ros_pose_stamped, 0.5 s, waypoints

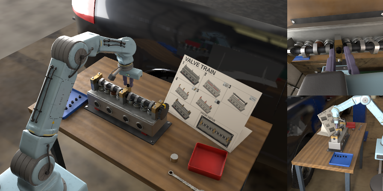R 624 27 195, 0 0 -100, 14 -99 0, 21. Base. Camera -224 -666 1030, 63 44 -64, 57 -82 0
pose: {position: {x: 0.6236, y: 0.0273, z: 0.1954}, orientation: {x: 0.998, y: 0.069, z: 0.001, w: 0.001}}
gripper: {position: 0.0211}
base: {forward: 0.0000, left: 0.0000, turn_left: 0.000}

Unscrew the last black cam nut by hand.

pose: {position: {x: 0.6334, y: 0.0239, z: 0.1948}, orientation: {x: 0.884, y: -0.468, z: 0.004, w: 0.001}}
base: {forward: 0.0000, left: -0.0001, turn_left: 0.000}
